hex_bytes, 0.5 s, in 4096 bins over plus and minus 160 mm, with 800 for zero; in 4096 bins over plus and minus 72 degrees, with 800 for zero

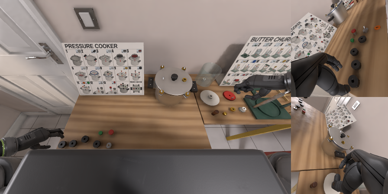R 393 335 217, 0 100 0, -76 0 65, 8, tips 15 25 91, 14 54 92, 5 36 62, -8 33 55, -18 33 50. L -408 473 63, 0 100 0, -64 0 -77, 45, tips 13 -11 104, 20 -68 105, 5 -68 105, -9 -33 55, -18 -33 50. Base. Head 0 58. Camera 538, 0 85 53, 100 0 0

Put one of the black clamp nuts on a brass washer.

800800800800800800E6780080080080080080080080080080080080080080080080480682080080080071E800800800800800800800800800800800800800800800800800800800800
